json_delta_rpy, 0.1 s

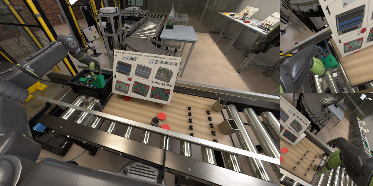R 404 -293 435, 0 0 -100, 100 0 0, 96, tips 15 -12 123, 21 106 124, 4 106 125, -13 107 122, -28 104 102. L 539 370 188, -31 -17 -94, -95 2 31, 24, tips 15 -20 124, 15 -73 125, 6 -45 63, -11 -43 56, -22 -42 50. Base. Head 10 47. Camera 102 15 557, 67 12 -73, 17 -98 0

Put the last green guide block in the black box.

{"right": {"position": {"x": 0.3, "y": 0.1, "z": -0.1}}, "left": {"position": {"x": 5.4, "y": 7.6, "z": -1.3}, "rotation": {"roll": 0.1, "pitch": 0.2, "yaw": -1.4}, "grip": 0.09}}
